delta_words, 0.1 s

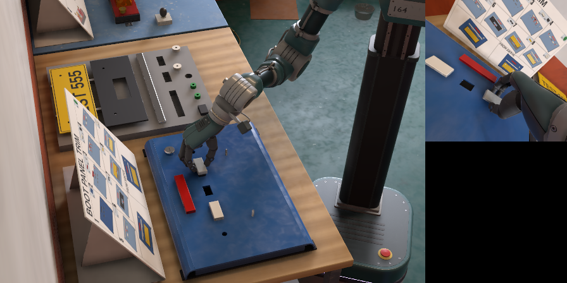R -21 1213 1217, 1 100 -4, -95 0 -30, 20, tips 15 29 124, 24 64 125, 6 64 125, -10 43 56, -22 42 51. Base. Camera 1271, 1 68 73, 100 -1 0

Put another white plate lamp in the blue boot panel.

R down 3 close 15t500509498i499496499m500495498r500500500l501500500 B500500500
